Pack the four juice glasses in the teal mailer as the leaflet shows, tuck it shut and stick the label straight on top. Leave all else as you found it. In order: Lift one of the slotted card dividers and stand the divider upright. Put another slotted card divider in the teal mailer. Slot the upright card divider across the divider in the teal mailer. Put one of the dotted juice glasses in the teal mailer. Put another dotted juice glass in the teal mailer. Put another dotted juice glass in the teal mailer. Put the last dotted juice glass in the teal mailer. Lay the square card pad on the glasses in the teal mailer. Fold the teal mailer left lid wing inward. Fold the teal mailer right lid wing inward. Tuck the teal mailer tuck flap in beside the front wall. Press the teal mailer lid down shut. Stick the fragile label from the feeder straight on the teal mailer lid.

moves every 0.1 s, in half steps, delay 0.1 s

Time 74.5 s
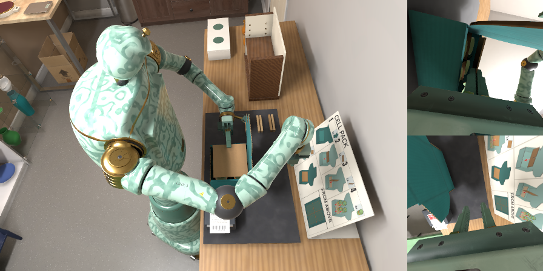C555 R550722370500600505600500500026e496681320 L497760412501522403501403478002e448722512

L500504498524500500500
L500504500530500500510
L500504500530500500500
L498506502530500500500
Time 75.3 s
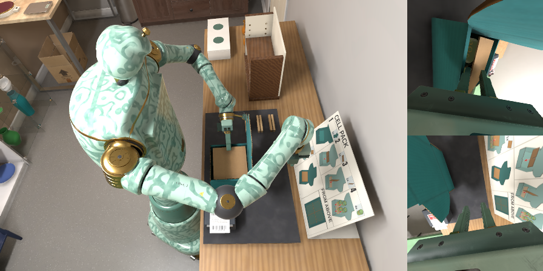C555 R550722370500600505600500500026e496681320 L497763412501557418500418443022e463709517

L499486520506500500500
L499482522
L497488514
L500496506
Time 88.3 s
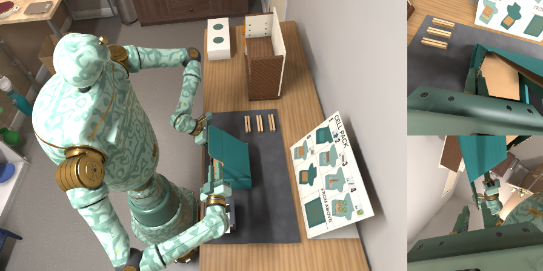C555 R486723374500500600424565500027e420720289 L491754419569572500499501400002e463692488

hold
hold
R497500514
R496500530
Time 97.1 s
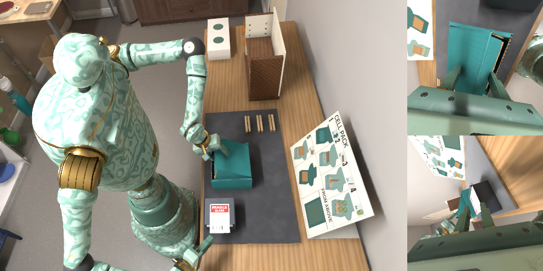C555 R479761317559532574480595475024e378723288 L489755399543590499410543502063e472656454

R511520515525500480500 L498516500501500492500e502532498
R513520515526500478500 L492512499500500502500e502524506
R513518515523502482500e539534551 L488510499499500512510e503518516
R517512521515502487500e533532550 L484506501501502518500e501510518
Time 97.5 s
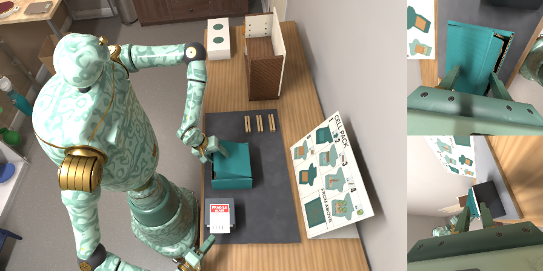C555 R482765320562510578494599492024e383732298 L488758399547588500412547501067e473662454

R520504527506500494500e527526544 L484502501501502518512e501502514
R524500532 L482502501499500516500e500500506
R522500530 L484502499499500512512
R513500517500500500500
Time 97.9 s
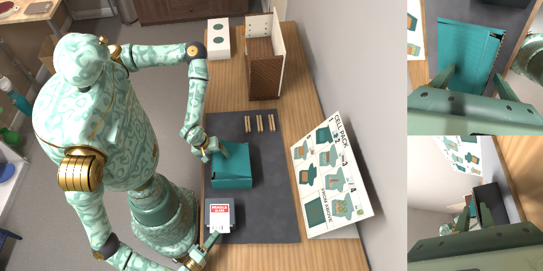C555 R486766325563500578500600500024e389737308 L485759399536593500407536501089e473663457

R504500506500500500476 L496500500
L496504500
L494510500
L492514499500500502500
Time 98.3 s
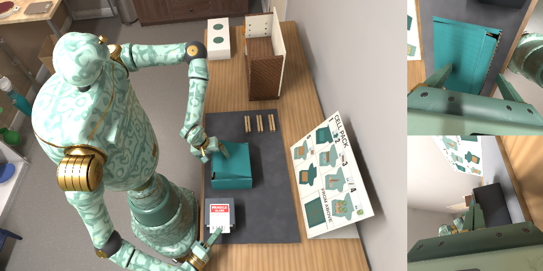C555 R488766327563500578500600500000e391737309 L484759399534594499406534502101e473663457

L494512500
L496508500
hold
L498502500
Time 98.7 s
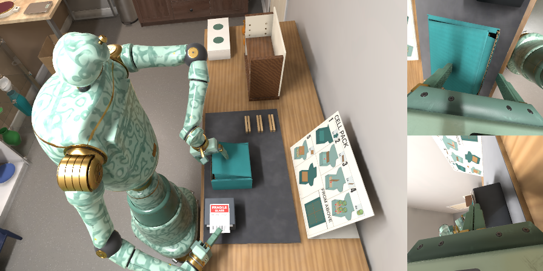C555 R488766327563500578500600500000e391737309 L483761399533594499406533501101e473665457

hold
hold
L496512502
L492526501
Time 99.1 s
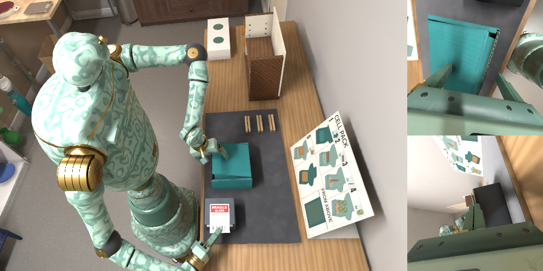C555 R488766327563500578500600500000e391737309 L483762399533594499406533501101e473665457

L492532501
L494532500
L496526500
L498518500
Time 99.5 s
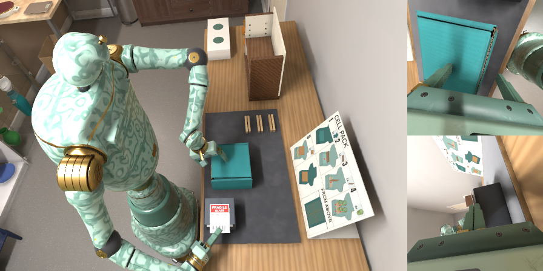C555 R488766327563500578500600500000e391737309 L481768399533594499406533502101e473670456

L498512500
R500500500 L498512500e500520506
R500488502 Le499518508
R502470504 L498504500
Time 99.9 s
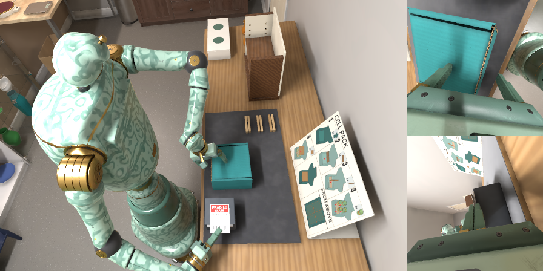C555 R488766327563500578500600500000e391738309 L481770399534594499406534502101e473673456

R503452514 L498482500e501498514
R506444528 L498458502
R511444551498500500500 L504440504
R513454571496500500500 L508438507
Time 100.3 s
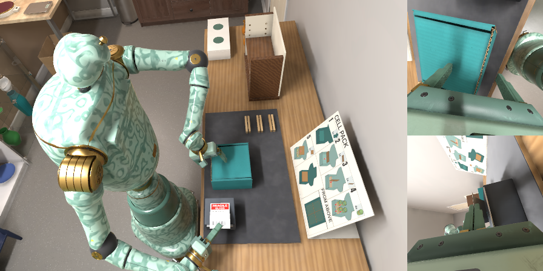C555 R488757331562501578499600500000e386737308 L481766399533594499406533501100e473672458

R516470587494500500500 L523446518
R517486597492500499500 L540458531500500504460
R519494600492498499500 L546472535499500514460
R519496602492498499500 L544482535500500524460
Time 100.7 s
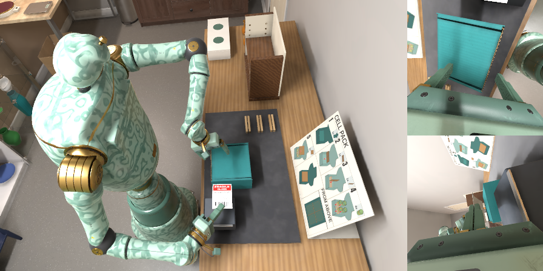C555 R492751348563504578499600495000e385739313 L486755403532595499405532502083e473663464

R519494602490500501500e517516545 L542488535502500530460
R519494602490500501500e519514549 L542490535500500532460
R519494602490500499500e523512550 L536490532500500528476
R517496597490498499500e525510548 L528492526499500522500
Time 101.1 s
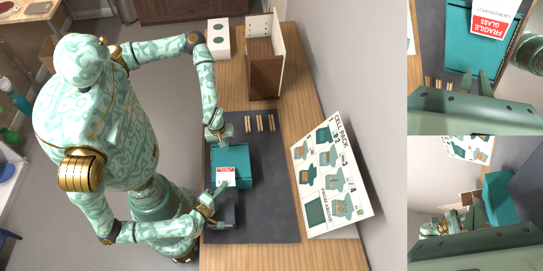C555 R496749370562509578499599489000e389742322 L495752411512599500401512501015e472662473

R514496583492498501500 L517496513499500514500
R510496563494500502500 L508498507
R506498536
R501500516 L500498500502500500500
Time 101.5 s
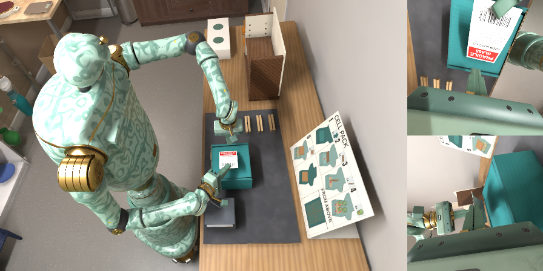C555 R499748387562513577499599483000e393744331 L499751415500600499400500501000e472664474

hold
hold
L498500500
hold
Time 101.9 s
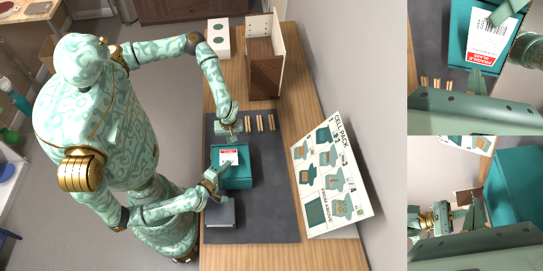C555 R499749389562514577499599483000e394744332 L499751415500600500400500501000e472664474

hold
hold
R504508502494500500500
R508518503486498499500 L500502500
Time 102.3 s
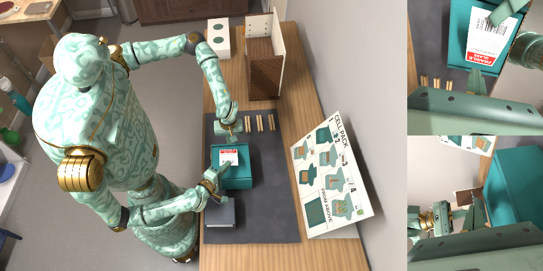C555 R499749389562514577499598482000e394744332 L499751415500600500400500501000e472664474

R506524500482498499500 L499514492
R502526498480500499500 L495528484
R498528496480500501500 L495536480
R498526496480500501500 L495536480498498500500
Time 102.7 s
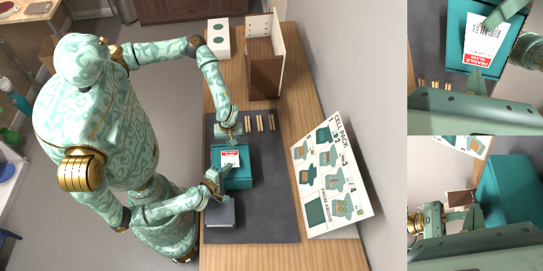C555 R501754389562523575500595470000e395744332 L499755412500600500400500502000e472666472

R498524496482500501500 L497536482
R500518498484500501500e499500510 L497534488
R500510498490500501500 L498530494
L498524498
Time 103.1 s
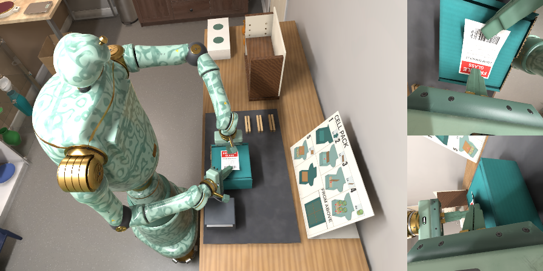C555 R501759389562533571500591458000e395744333 L498763409500600499400500501000e473672468

L500518500
L500514500
hold
hold
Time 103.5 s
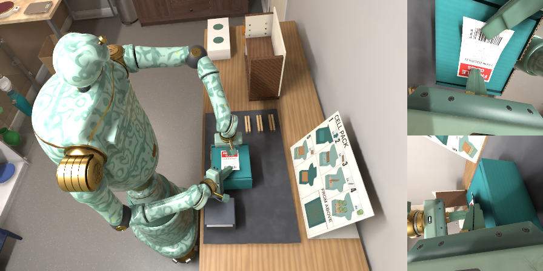C555 R501759389562533571500591458000e396744333 L498766409500600499400500501000e472675467

L500510500500500500500
hold
hold
R500496502500498500511 L500508500
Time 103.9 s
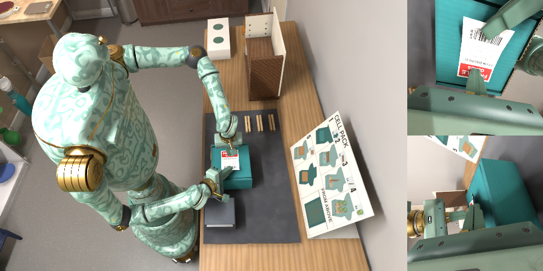C555 R501759389562533571500591458000e395744333 L498766409500600500400500501000e472675467

R500494502
R500494500500500502500
R498496494
R492494477
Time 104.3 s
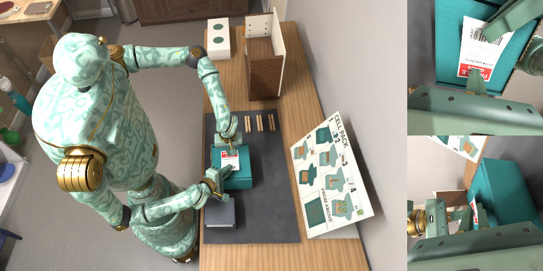C555 R500758389562533571500591457011e395744333 L498766409500600500400500501000e472675467

R485490459
R484482445
R484474437500500500519 L500504500
R485458425e484488441 L500490494
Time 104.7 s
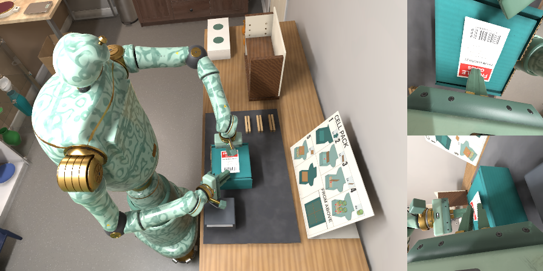C555 R497755380562534571500590457011e392743327 L498766409500600500400500501000e472675467

R488446415e489482431 L499476486
R488440409e491476423 L498474468
R488438411e493470423 L497488456
R489446423e492472435 L499506460
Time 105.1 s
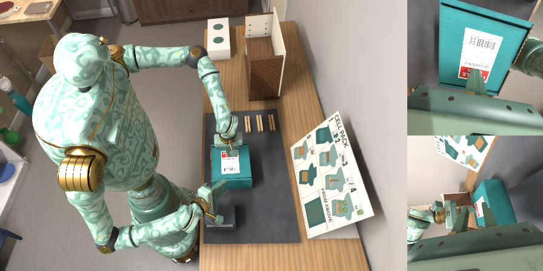C555 R494744362562534571500590457030e390739313 L498762404500600499400500501000e473673465

R492458439 L500520474
R496476466 L501524490
R499490490 L500518498
hold
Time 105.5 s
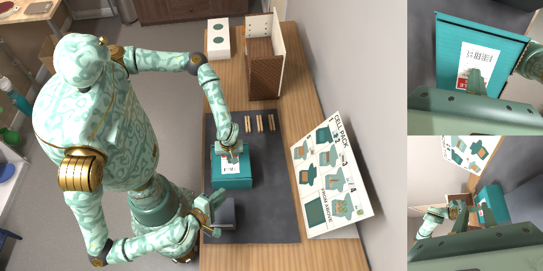C555 R493736351562534571500590457030e388734301 L498766400500600500400500501000e473676459

R500500500
hold
L498504500
L498490496
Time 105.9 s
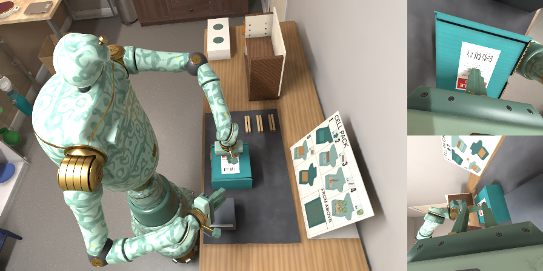C555 R493736351562534571500590457030e388734301 L498766400500600500400500501000e473676458

L497476486
L498476468
L499488456
L499506460
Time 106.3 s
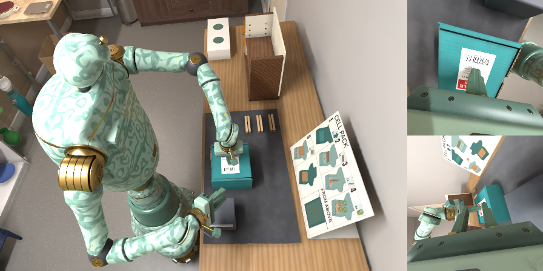C555 R493736351562534571500590457030e388734301 L498762395500600499400500501000e473675456

L500520474
L501522488
L500516498
L498510500
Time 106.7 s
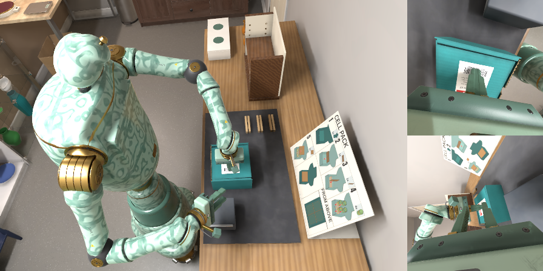C555 R493736351562534571500590457030e388734301 L498766390500600500400500501000e472678450

hold
hold
L498482502e504480502
L498458504
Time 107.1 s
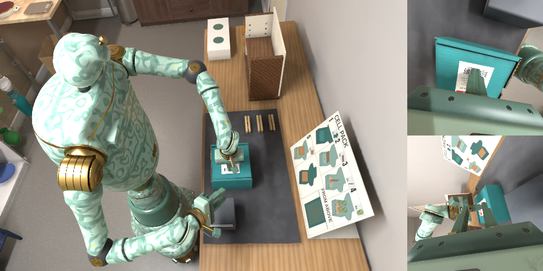C555 R493736351562534571500590457030e388734301 L498766390500600500400500501000e472678450

L499442514
L498442532500500500540
L500454562500500500540
L500466584500500502540
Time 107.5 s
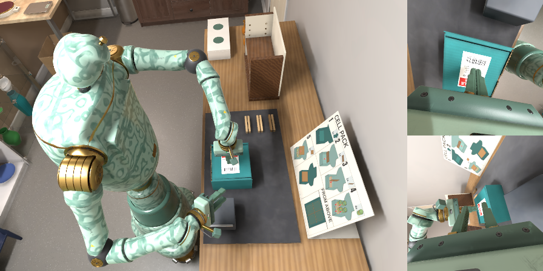C555 R493736351562534571500590457030e388734301 L498755395501600499400501501016e473670455

L500472596500500502539
L499472598
L499472598e484468585
L500474594
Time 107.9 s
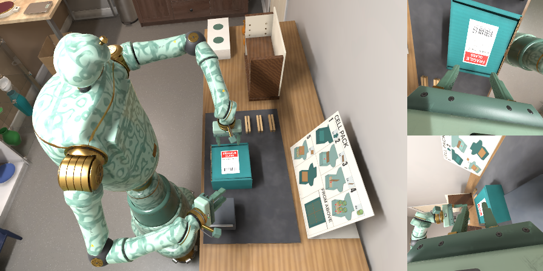C555 R493736351562534571500590457030e388734301 L498748414501600499400501501070e472664474

L501476580
L500482562
L500490536
L501496516
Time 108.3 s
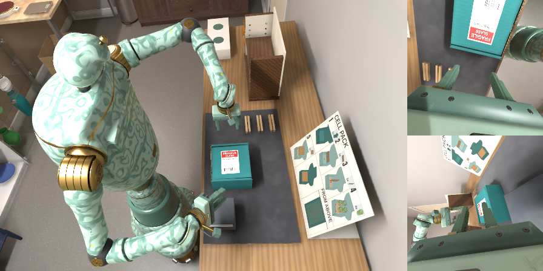C555 R493736351562534571500590457030e388734301 L498744430500600499400500500070e468659488

L500498504
hold
hold
hold
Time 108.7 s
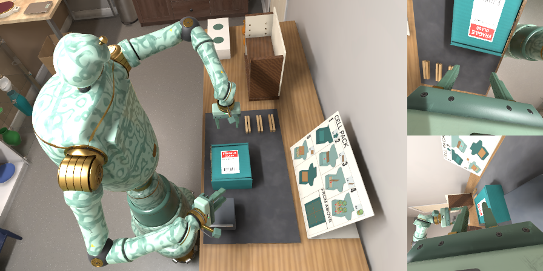C555 R493736351562534571500590457030e388734301 L498744431500600499400500501070e467659490

hold
hold
hold
hold
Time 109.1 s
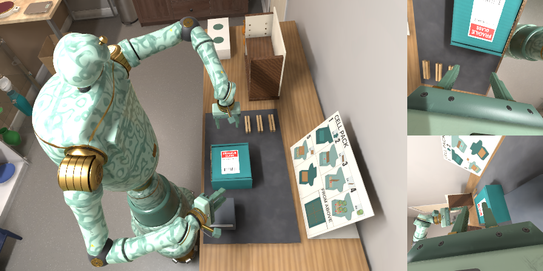C555 R493736351562534571500590457030e388734301 L498744431500600499400500501070e467659490

hold
hold
hold
hold
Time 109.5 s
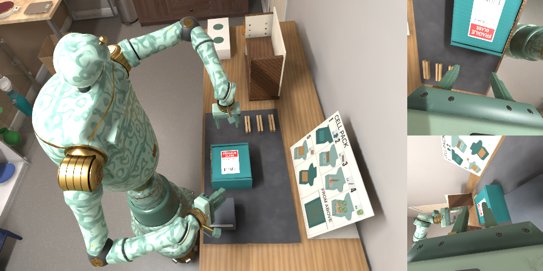C555 R493736351562534571500590457030e388734301 L498744431500600499400500500070e467659490

done
